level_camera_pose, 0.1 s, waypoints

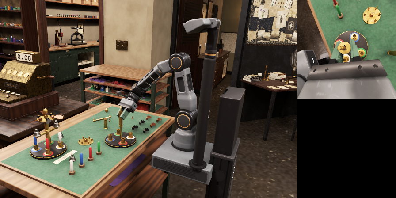R -137 555 1384, -47 70 -54, -75 0 66, 21. Base. Camera 731, 1 30 95, 100 -4 0
R466639596453570446425500566021 B500500500

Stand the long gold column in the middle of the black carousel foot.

R466651596453571447425501566001
